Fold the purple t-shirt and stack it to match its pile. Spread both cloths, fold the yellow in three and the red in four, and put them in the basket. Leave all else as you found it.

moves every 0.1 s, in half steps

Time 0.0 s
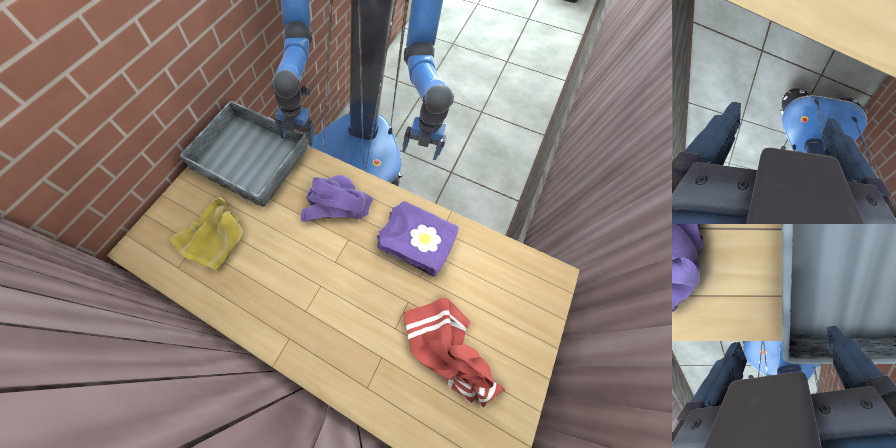C566 R456716431500600500406500533094e458675509 L560716413500600500406500533094e561681489

hold
R500494500 L500494500
R500484500e500484500 L500484500e500484500
R500468500e500466500 L500468500e500466500
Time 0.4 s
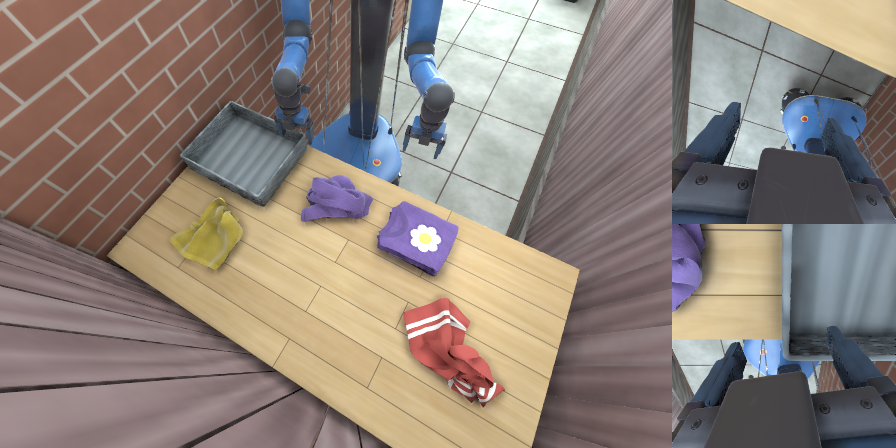C566 R456713431500600500406500533094e458674509 L560713413500600500406500533094e561680489

R501456502e500458500 L501456502e500458500
R501450502e500458500 L499450503e499458498
R501450502e499458498 L500450500e499458498
R500454500e499458498 L500454500e499458498
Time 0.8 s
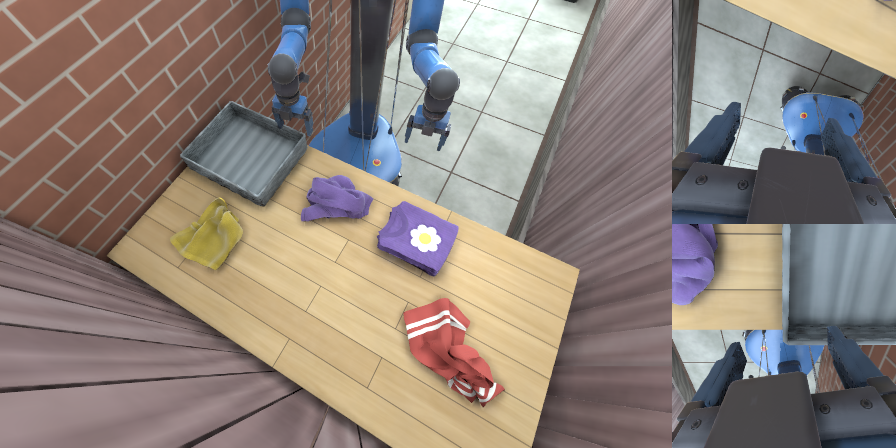C566 R456703431500600500406500533094e458665509 L560703413500600500406500533094e561671489

R500460500e500460500 L500460500e500460500
R500462500e500460500 L500462500e500460500
R500460500e500460500 L500460500e500460500
R500460500e500460500 L500460500e500460500
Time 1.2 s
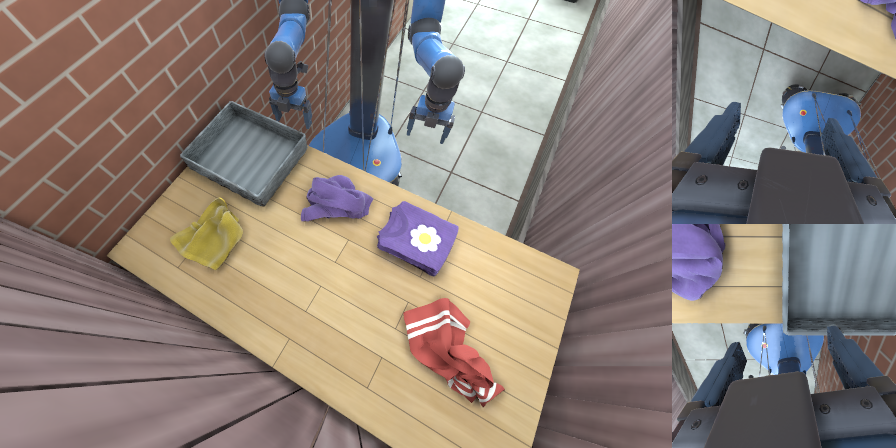C566 R456694431500600500406500533094e458656508 L560694413500600500406500533094e561662489

R501466502e501460502 L501466502e499460503
R501478502e500464504 L501478502e500464504
hold
R500498500 L500498500
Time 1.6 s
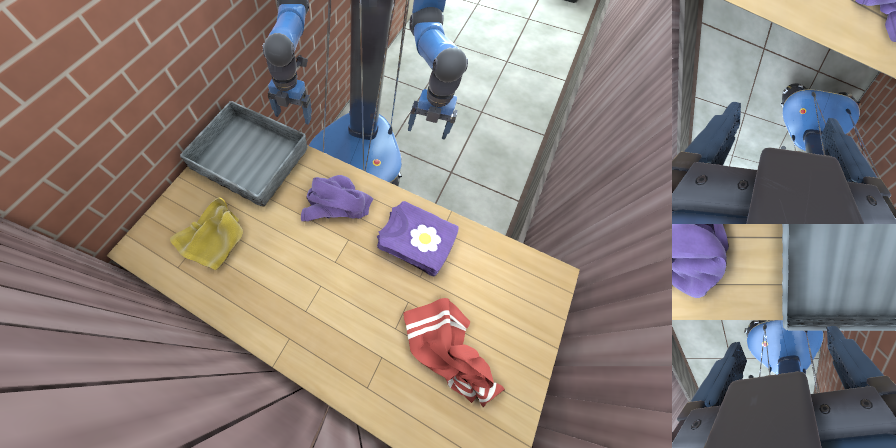C566 R456690431500600500406500533094e458649509 L560690413500600500406500533094e561655489

hold
hold
hold
R488466491490500503500 L494466472491504505500
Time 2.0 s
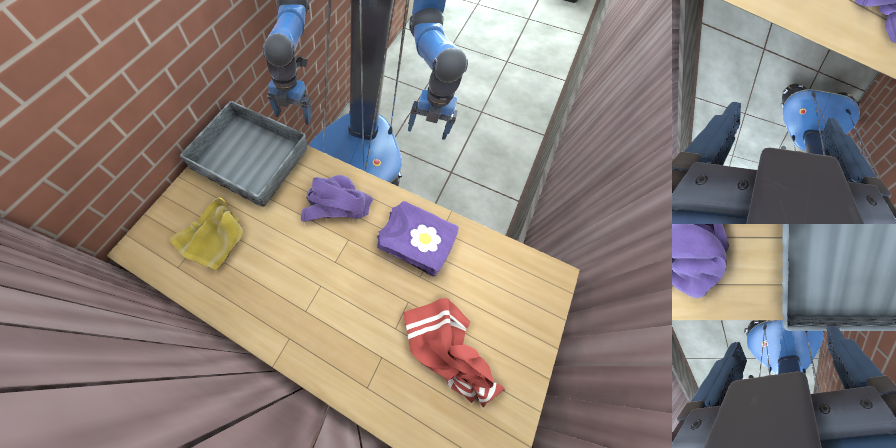C566 R456689431500600499406500533094e458649509 L560689412499600499406500534094e561655489

R478436480479500507500 L487436441480510509500
R475426475475500509500 L483424430476512511500
R475426475477500508500 L483424430476512511500
R475424475477500508500 L485424431478510510500
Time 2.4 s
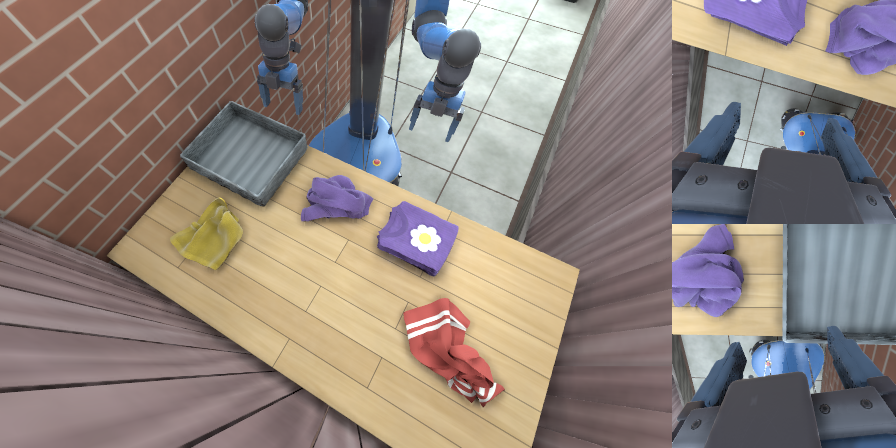C566 R450673425494598481406501533094e457649509 L556673397491598482409499542094e561652480

R473426476478500510500 L485426431478510510500
R475426475477500508500 L485424431476512511500
R477430478477500508500 L485430438478510510500
R486456487485500506500 L491456462488506507500
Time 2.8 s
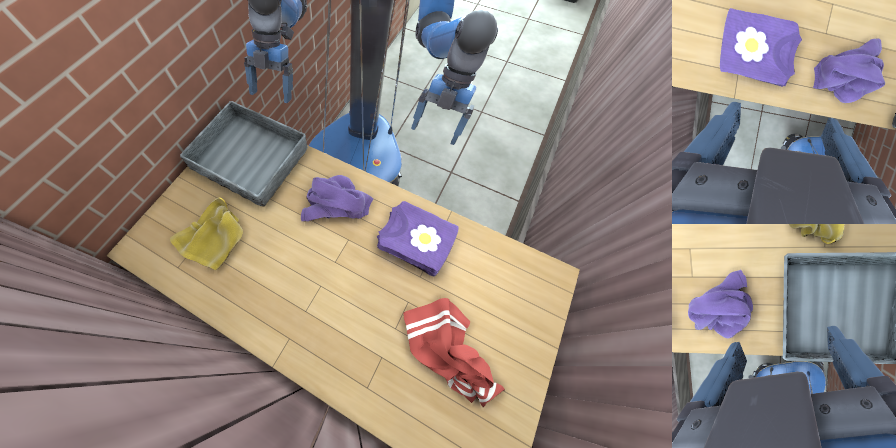C566 R445658420488593465406500533094e457648507 L553658383482593468413500549094e562647469

R495484496 L496484488495502503500
L500498500
hold
hold
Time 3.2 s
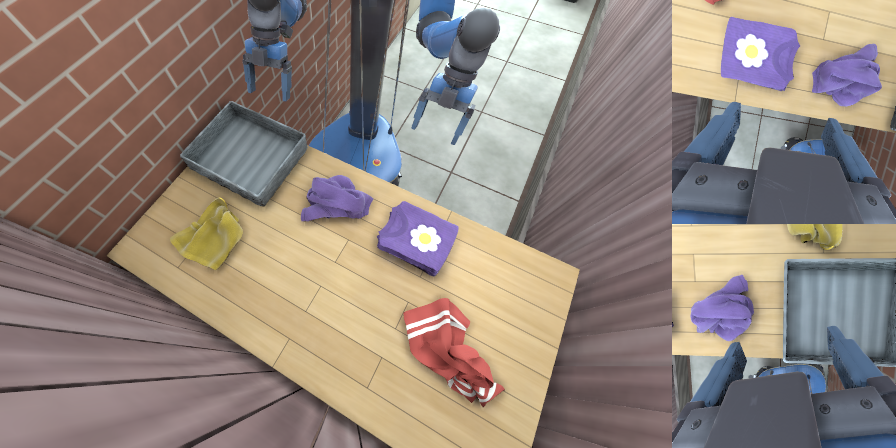C566 R445657420488593464406500533094e456648507 L553657382481593467413500549094e562647468

B503505498
B508514494
B515525489
B520534485
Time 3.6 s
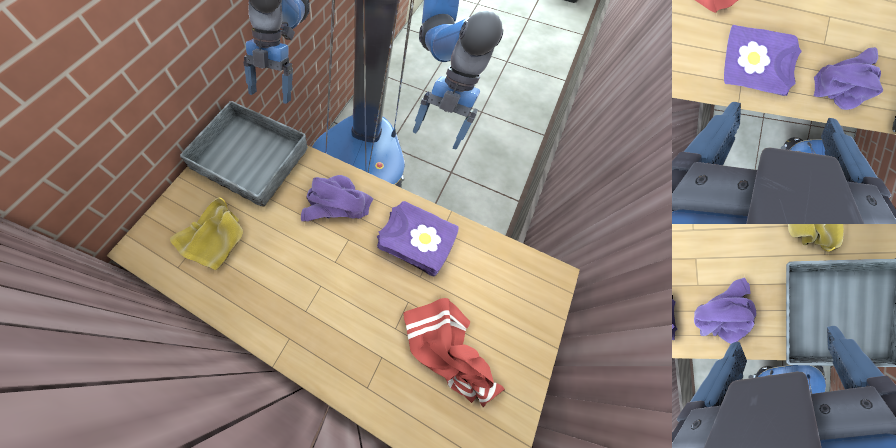C566 R445657418487592464406501535094e460648503 L553656378481592467414501551094e565647463

B525542482
B529547479
B532551477
B532553476
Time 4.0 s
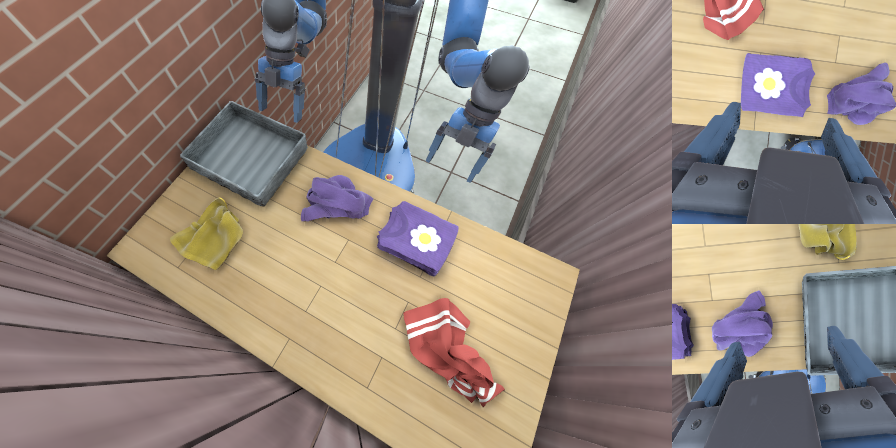C566 R454657403485593466409500541094e472648488 L558657356479593469417500556094e574647441

B532553476
B531551476
B529547478
B526542481
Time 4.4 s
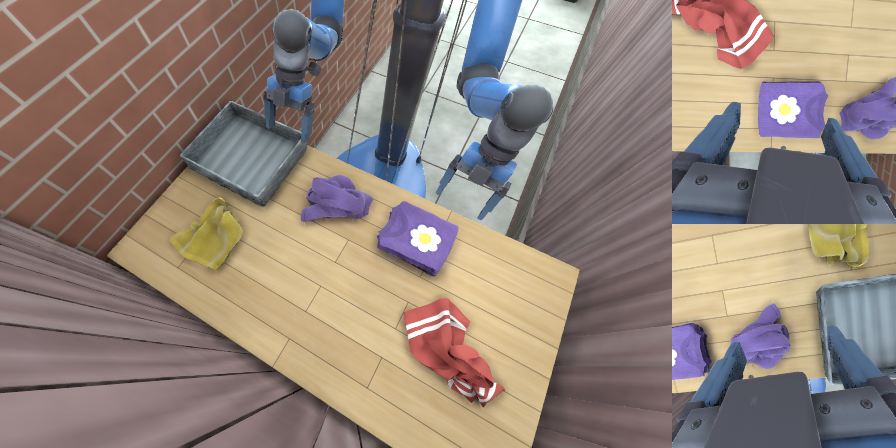C566 R460657385482593467412500548094e484648471 L561657330476593471422500562094e583647416

B522535484
B516527488
B510518492
B504508496
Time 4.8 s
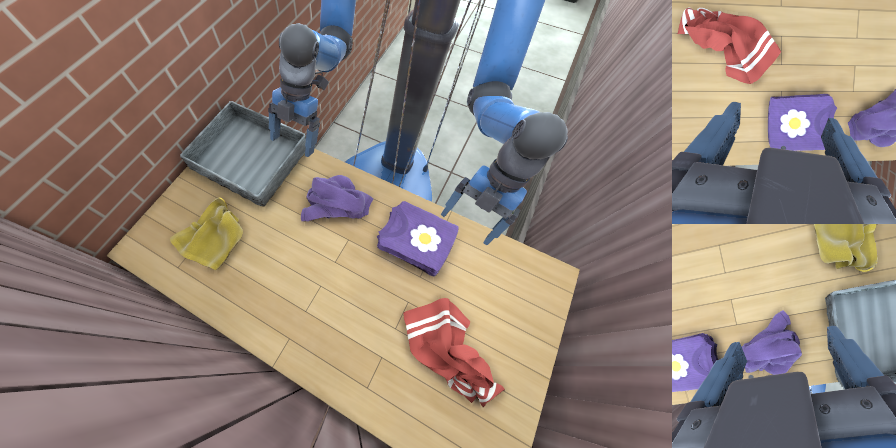C566 R463657376481593468414500551094e490648460 L561658318475593472424499565094e587647402

hold
hold
hold
hold
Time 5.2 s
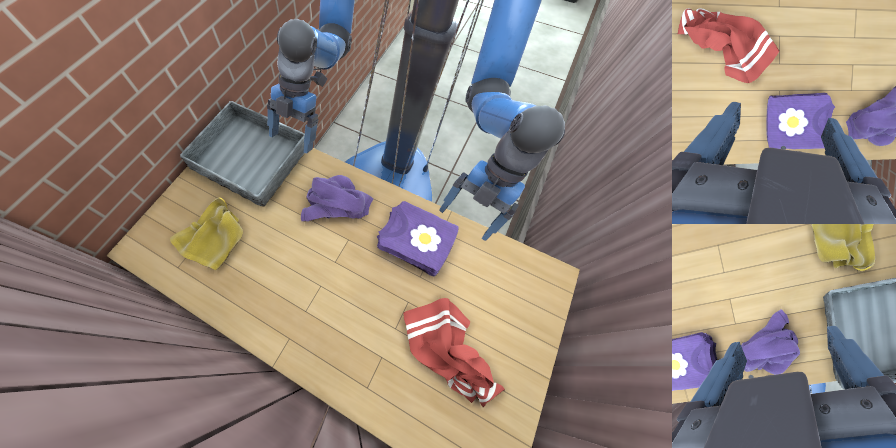C566 R462657379481593467414500551094e490648461 L560656321476593471424500565094e587647402

hold
hold
hold
hold
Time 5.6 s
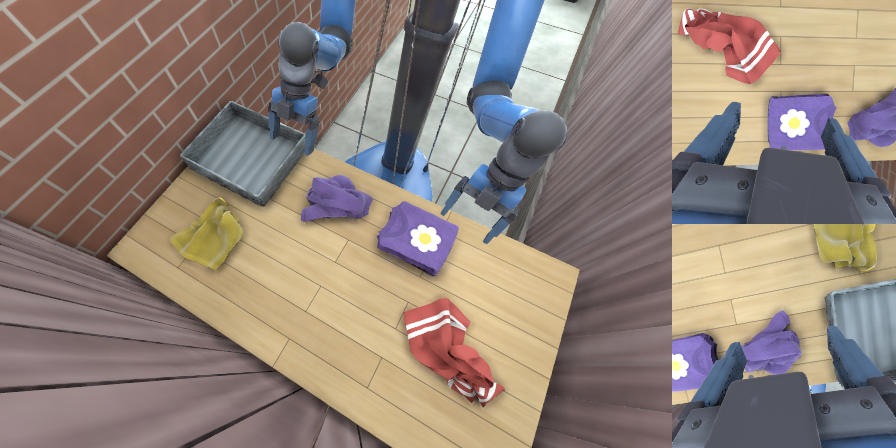C566 R462657377481593468414500551094e491648460 L561657319475593472424500565094e587647402

hold
hold
R500506500e500506500 L500506500e500506500
R501518497e500518500 L502520499e500518500
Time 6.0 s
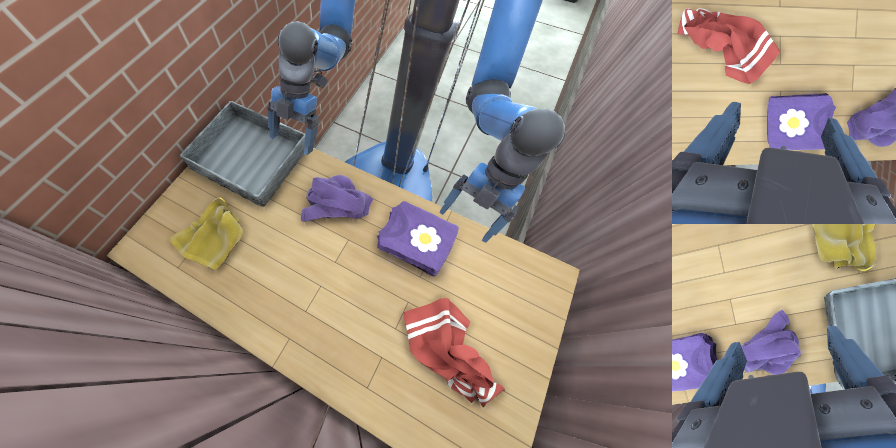C566 R462658378481593467414500551094e491648460 L561658320475593471424500565094e587647402

R502532499e500532500 L502534499e500532500
R500544500e501542502 L499544498e501540502
R500550500e500544504 L500548500e500544504
R498548501e502542504 L499546503e500542504
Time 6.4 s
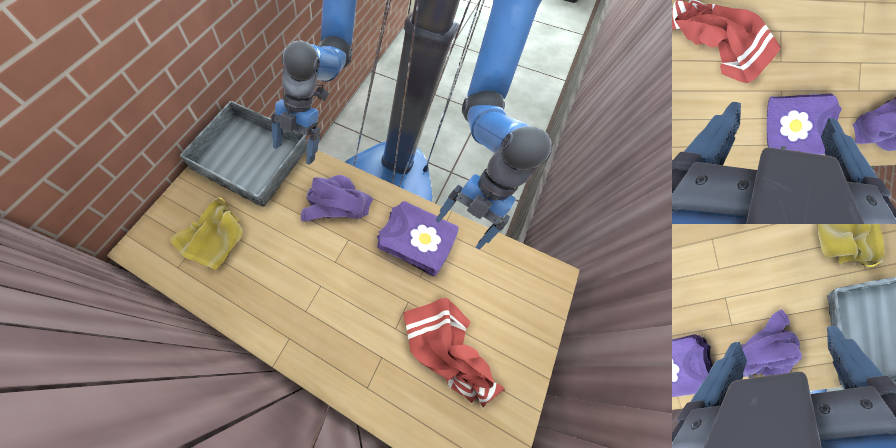C566 R462668378481593468414500551094e491657461 L561668320475593471424500565094e587655403

R499540503e501540502 L501540502e501540502
R501536502e500540500 L500538500e500540500
R502536499e499540498 L500536500e499540498
R502538499e499540498 L500538500e499540498
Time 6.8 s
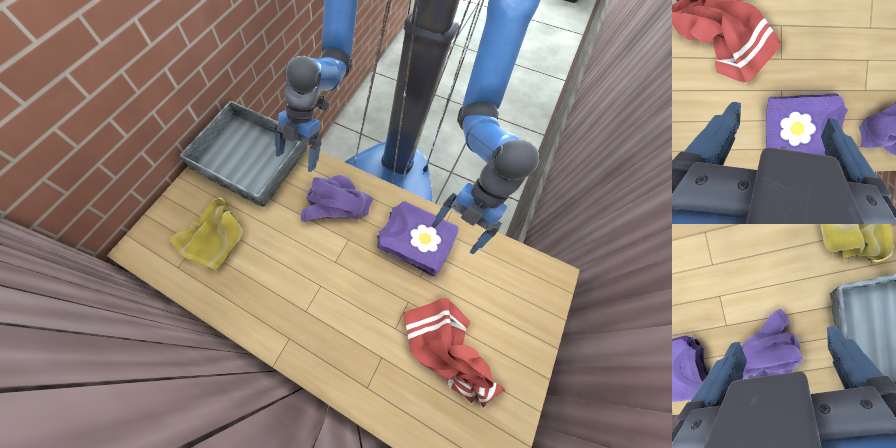C566 R462677378481593467414500551094e491666461 L561677320475593471424500565094e587664403

R500540500e500540500 L500540500e500540500
R498540501e500540500 L500538500e500540500
R498534501e499538498 L500534500e501538497
R500522500e499534494 L500522500e499534494
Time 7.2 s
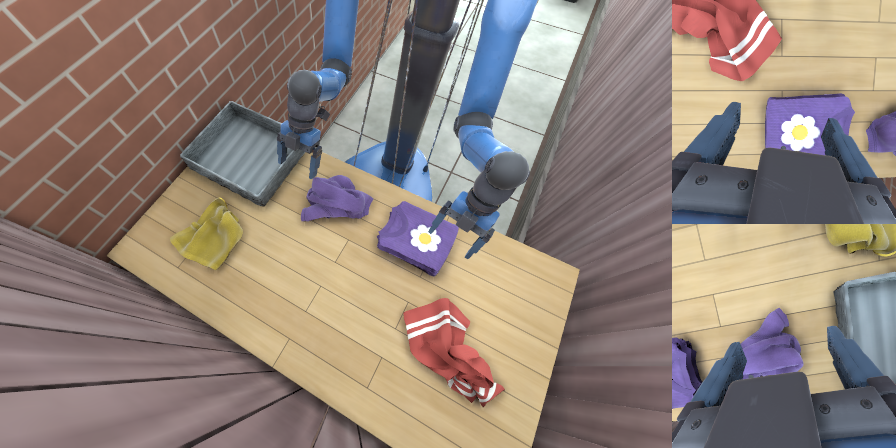C566 R462684378481593468414500551094e491674461 L561684320475593471424500565094e587673403

R500510500e499518494 L501510502e500518496
hold
R501498502
hold
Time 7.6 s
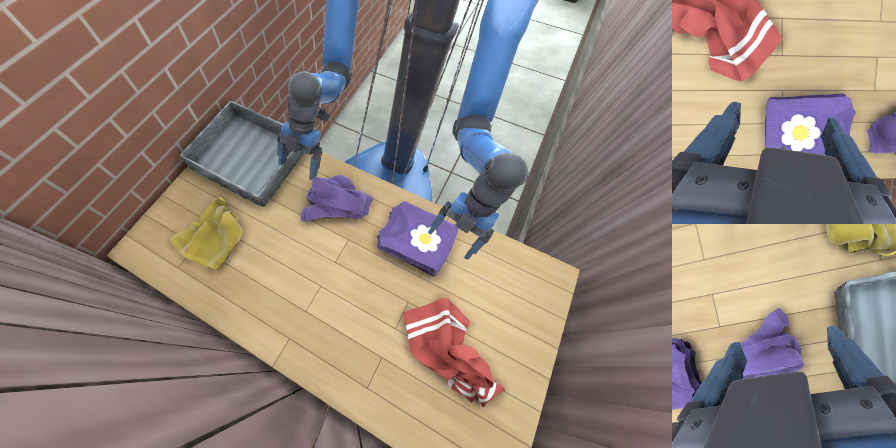C566 R462685378481593467414500551094e491677460 L561686320475593471424500565094e587675402

L500500500
R500504500500502500460
R503522494504514495460
R506540490508526489460
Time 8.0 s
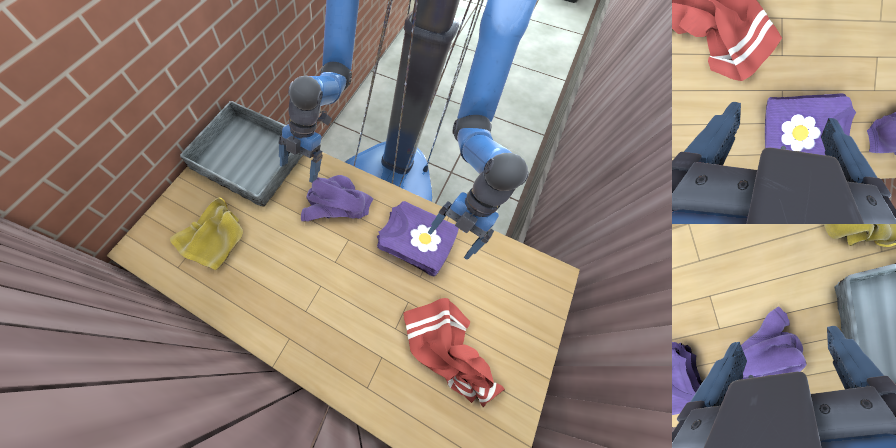C566 R463689377481594471418501557090e491676460 L561686320475593471424500565094e587675402

R507546487508532489500
R507546487508532489467
R507544487507532487500
R508544489507532487500
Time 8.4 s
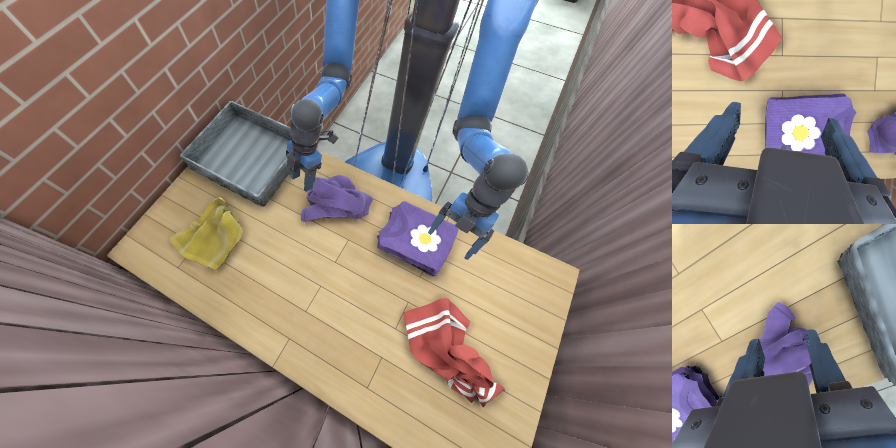C566 R464699374484597481435504576049e491675457 L561686319475593471424500565094e587675402

R509546488509532486500
R509546486509532488500
R507546487508532489500
R509544486507530487500
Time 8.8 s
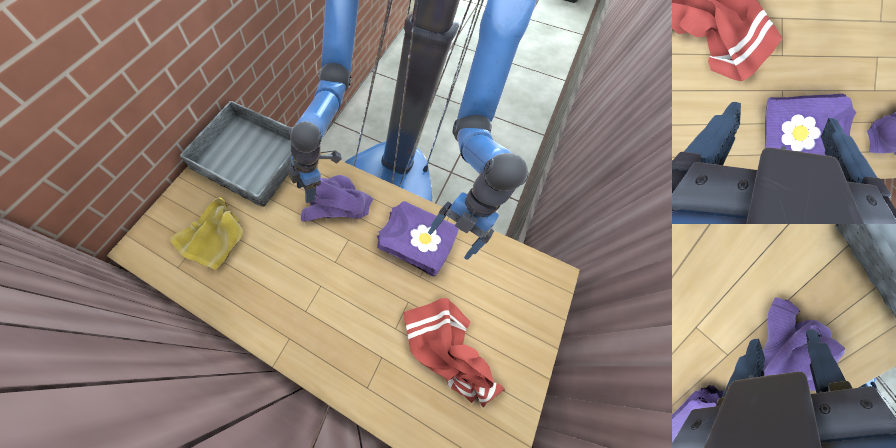C566 R466709371490599491456504590049e490672452 L561686319475593471424500565094e587675402

R509544488507530487500
R509544488508532489500
R509546488509532488500
R507540487508530489500
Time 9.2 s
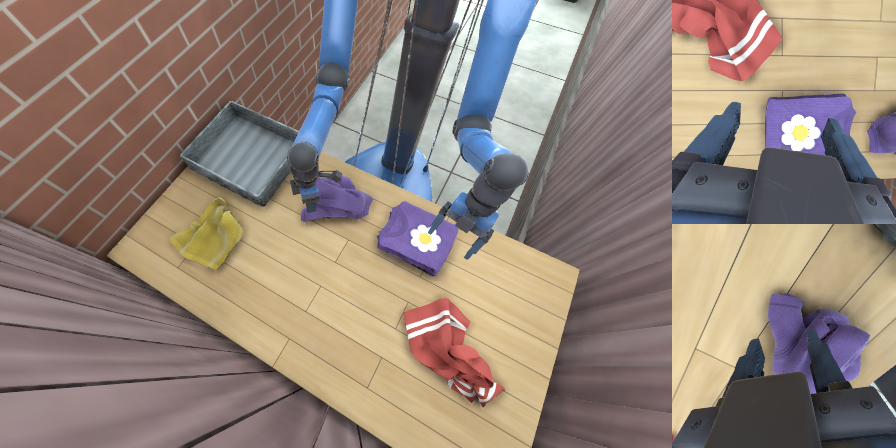C566 R468720368498600499479500598049e488668447 L561686320475593471424500565094e587675402

R505524493503518494500
R502508499501506497500
hold
hold
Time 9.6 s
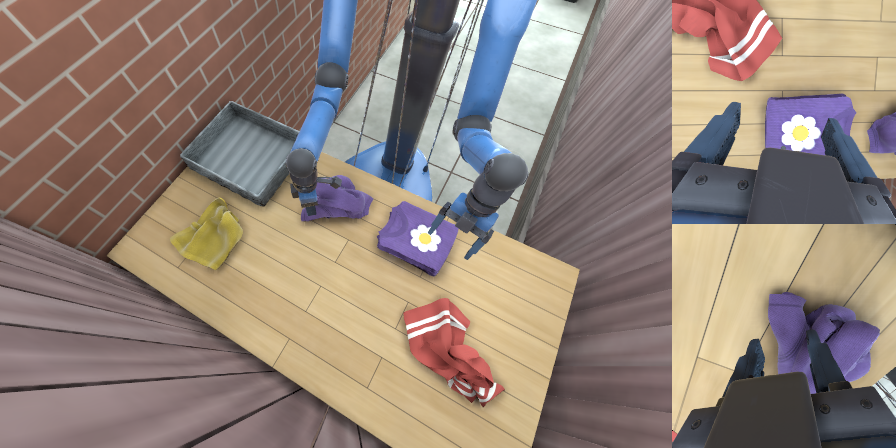C566 R468722368500600500484500599049e488666445 L561686320475593471424500565094e587675402

R499530494498500501496
R498562488
R498574488
R497568490
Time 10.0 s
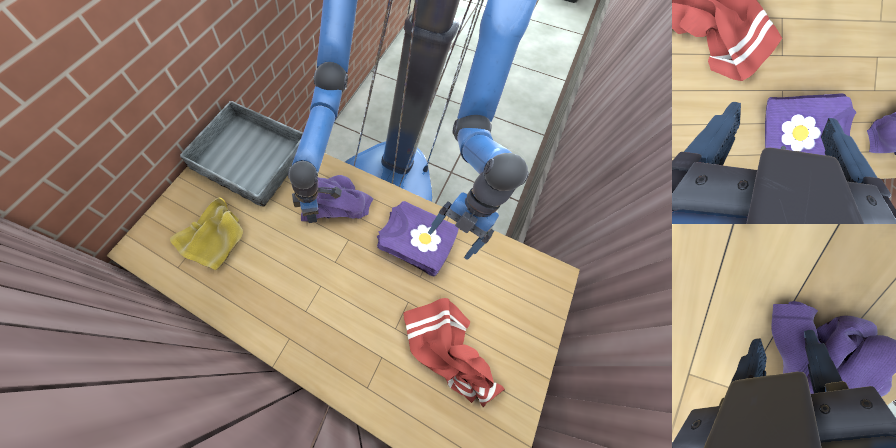C566 R468735365500600500484500599045e487665443 L561686319475593471424500565094e587675402

R498540496
R499510498
hold
hold
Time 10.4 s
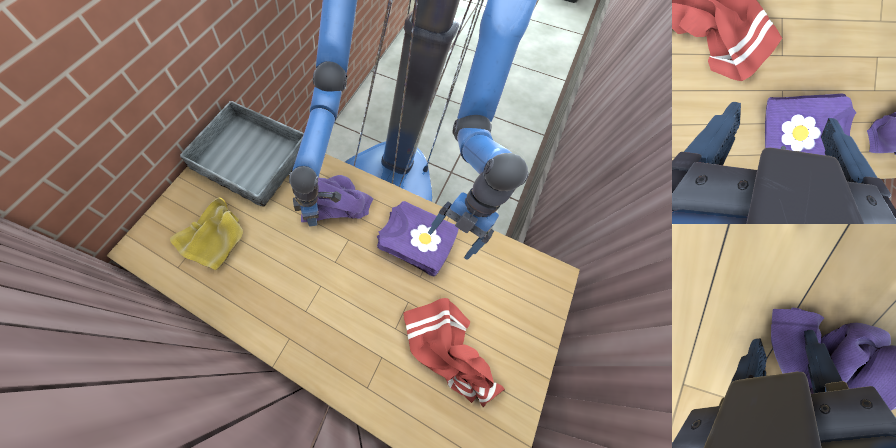C566 R468738365500600500484500599045e487663441 L561686320475593471424500565094e587675402

hold
hold
hold
hold
R501504502
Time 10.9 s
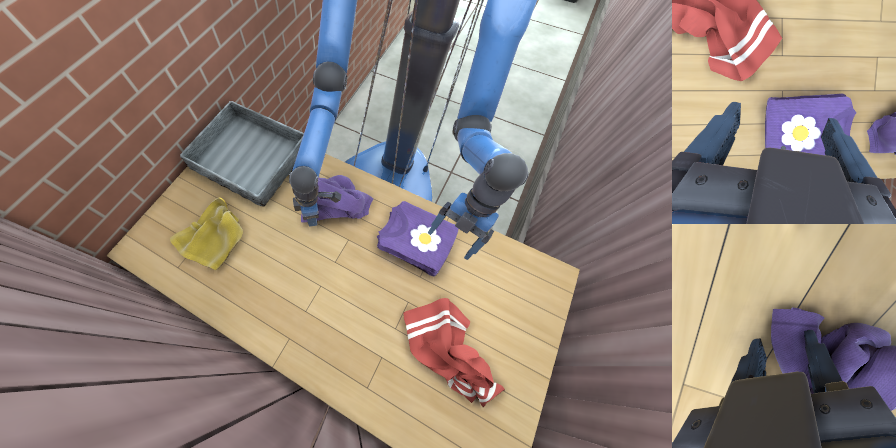C566 R468738365500600500484500599045e487663441 L561686319475593471424500565094e587675402

R501510502
R500512500
R500510500
R500510500
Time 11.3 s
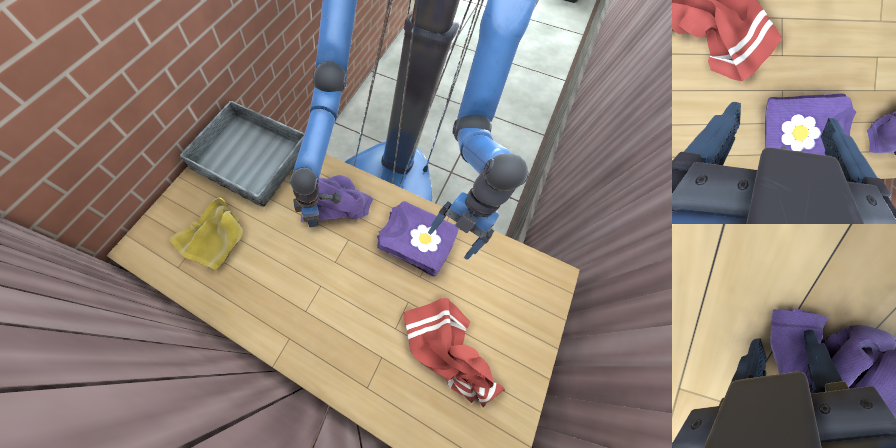C566 R468740365500600500484500599045e487663441 L561686320475593471424500565094e587675402

R500512500
R500512500
R500500500
hold
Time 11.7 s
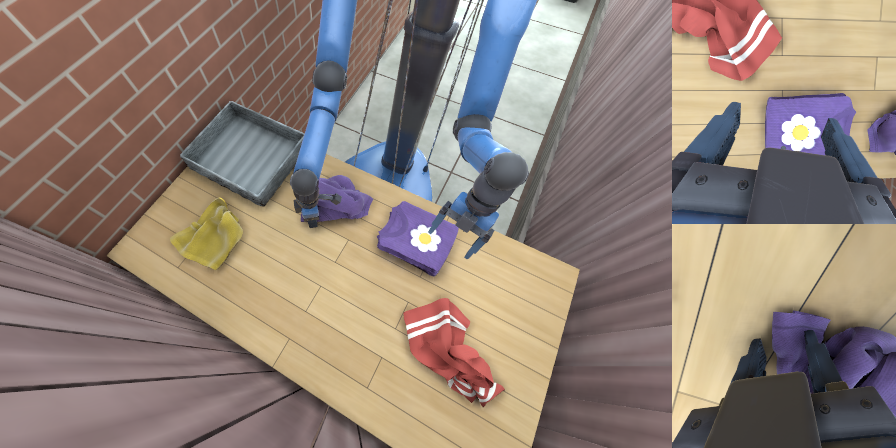C566 R468741365499600500484500599046e486662440 L561686320475593471424500565094e587675402

hold
hold
hold
hold
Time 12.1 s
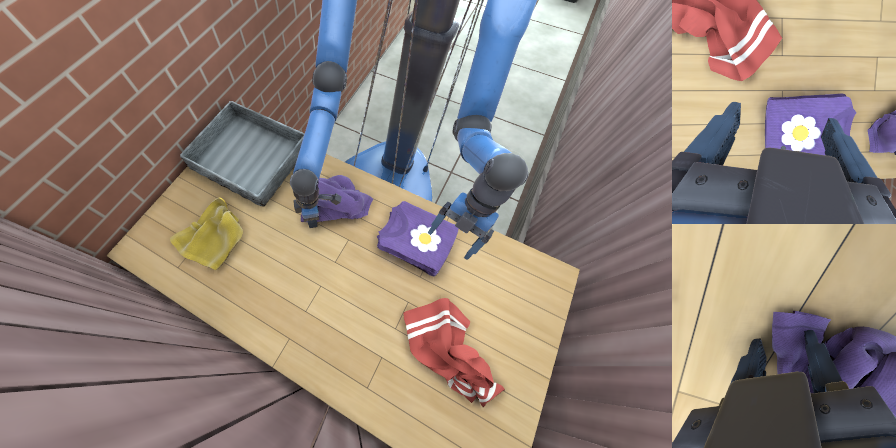C566 R468741365500600500484500599046e486662440 L561686320475593471424500565094e587675402

hold
hold
R500504500499498498494
hold
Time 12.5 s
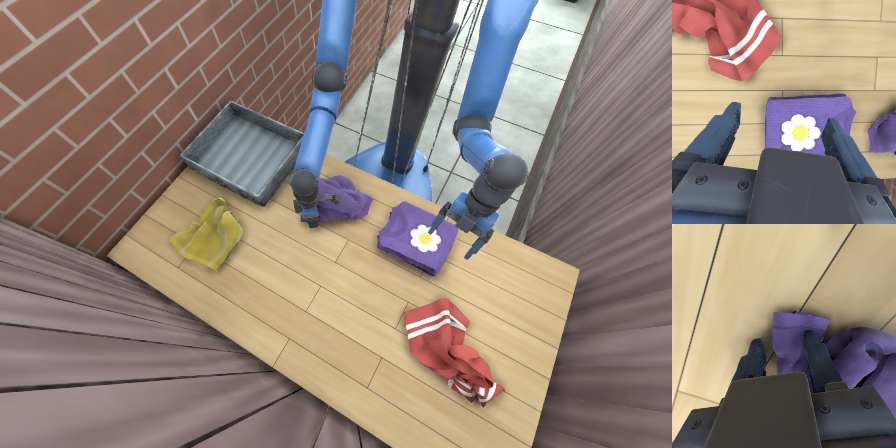C566 R468741365500600500484500599046e486662440 L561686320475593471424500565094e587675402

R500504500500500500500
hold
hold
hold
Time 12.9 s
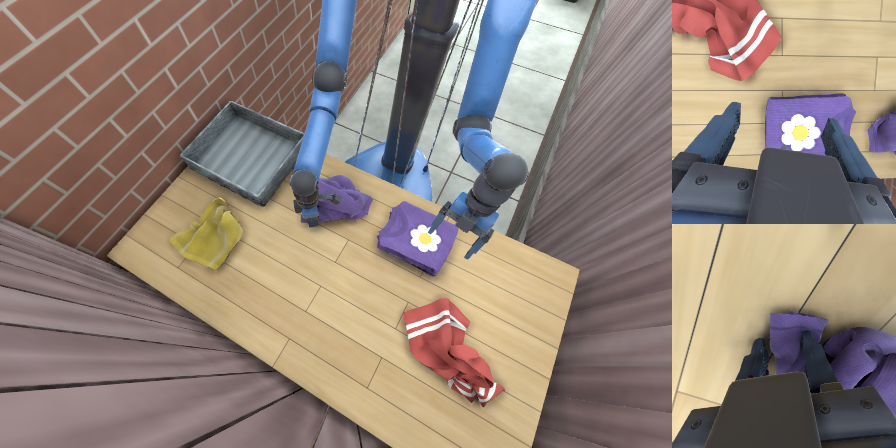C566 R468741365500600500484500599040e486662440 L561686320475593471424500565094e587675402

R500504500500500500493
hold
R500504500500500500490
R500504500497500499490
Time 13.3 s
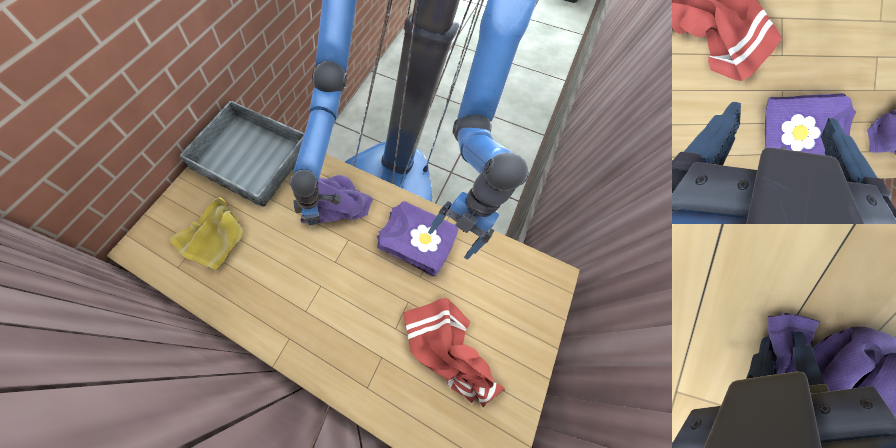C566 R468741365500600501484499599023e486661439 L561686320475593471424500565094e587675402

R500504500497500499495
hold
R502506499500500500493
R502504499
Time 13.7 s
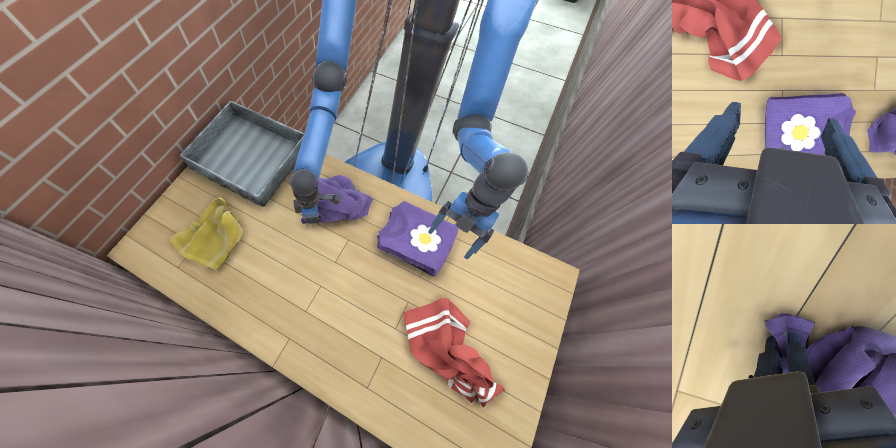C566 R468741365500600500484500599012e486662440 L561686320475593471424500565094e587675402

R500504500500500500495
hold
hold
hold
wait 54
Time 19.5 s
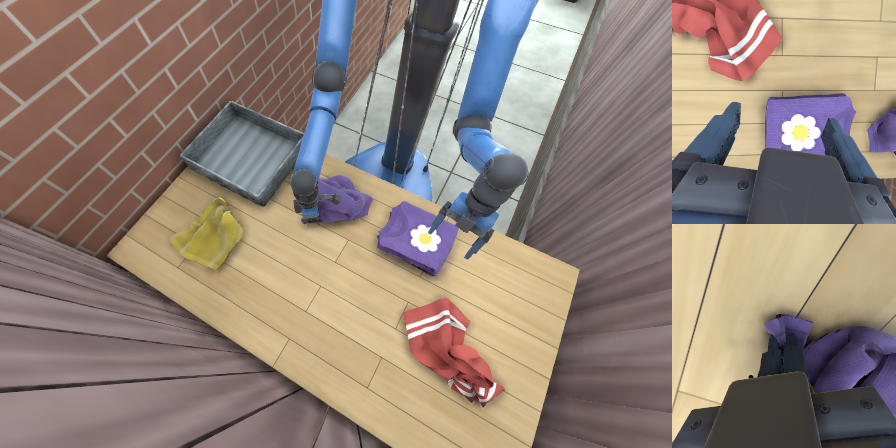C566 R468741365500600500484500599006e486662440 L561686320475593471424500565094e587675402

R500472504
R501442506
R500428509
R501426511 L500500504500502500460
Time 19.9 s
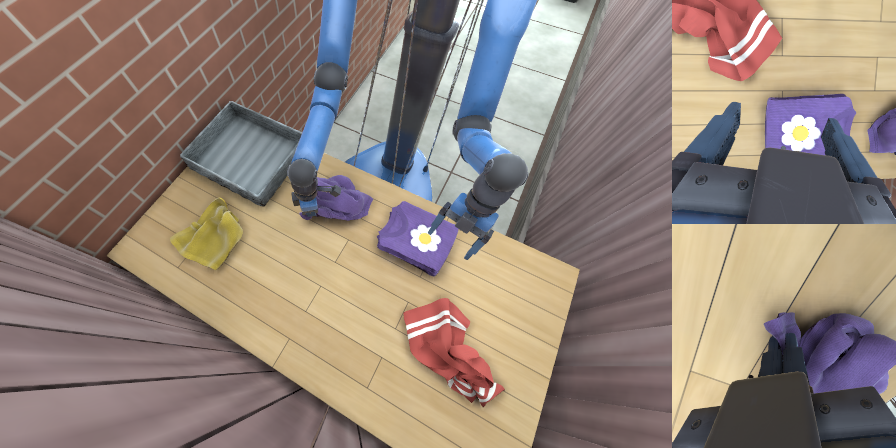C566 R468729366500600500484500599006e487665443 L561686319475593471424500565094e587675402

R502424512492504502500 L497506520501512497460
R503424514482508505500 L491516534501524493460
R503424519479508507500 L489520542500530491500
R502422521479508507500 L490518544500530491460
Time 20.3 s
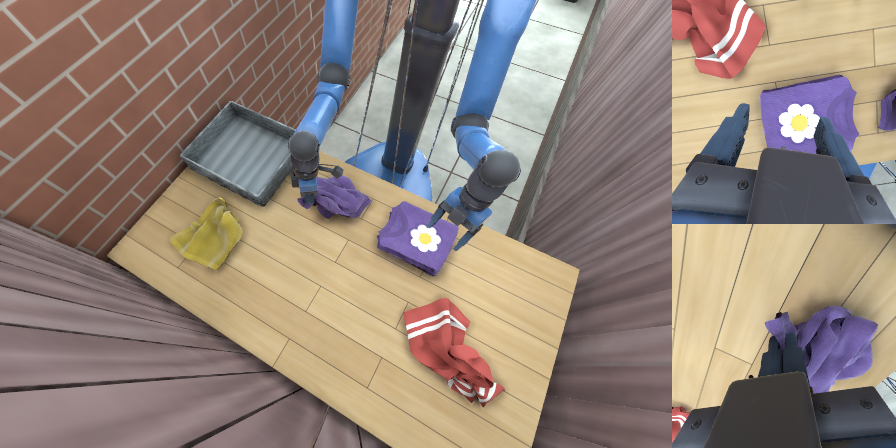C566 R468714369496599489488511599006e489672452 L560689326475594475435503576075e587677406

R502422520479508507500 L489518542501530493500
R502424517479508507500 L490520540502530492500
R502426512478508505500 L489518538501528493500
R501430506476508502500 L488514536497526495500
